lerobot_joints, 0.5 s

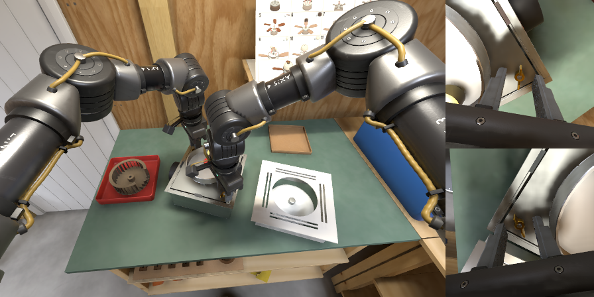R joints 106 -4 -119 103 -57 9 -104, 446 -4 123, 0 0 -100, 87 49 0, 37. L joints 97 2 -117 59 -70 19 89, 629 98 123, 0 0 -100, 87 49 0, 37. Torso joints 773. Base. Head 0 47. Camera 130 0 649, 68 0 -73, 0 -100 0
{"right_j1.pos": 106.0, "right_j2.pos": -3.6, "right_j3.pos": -119.3, "right_j4.pos": 103.0, "right_j5.pos": -57.1, "right_j6.pos": 9.1, "right_j7.pos": -104.4, "right_grip.pos": 33, "left_j1.pos": 96.9, "left_j2.pos": 1.8, "left_j3.pos": -116.9, "left_j4.pos": 59.4, "left_j5.pos": -70.1, "left_j6.pos": 19.3, "left_j7.pos": 88.8, "left_grip.pos": 33, "t1.pos": 773.1, "forward.pos": 0.0, "left.pos": 0.0, "turn_left.pos": 0.0, "pan.pos": 0.1, "tilt.pos": 46.9}

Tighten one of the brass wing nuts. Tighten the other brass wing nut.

{"right_j1.pos": 105.3, "right_j2.pos": -3.8, "right_j3.pos": -119.7, "right_j4.pos": 102.8, "right_j5.pos": -56.9, "right_j6.pos": 8.5, "right_j7.pos": -104.4, "right_grip.pos": 0, "left_j1.pos": 96.2, "left_j2.pos": 1.8, "left_j3.pos": -117.0, "left_j4.pos": 59.3, "left_j5.pos": -69.7, "left_j6.pos": 18.8, "left_j7.pos": 88.8, "left_grip.pos": 0, "t1.pos": 773.1, "forward.pos": 0.0, "left.pos": 0.0, "turn_left.pos": 0.0, "pan.pos": 0.1, "tilt.pos": 46.9}
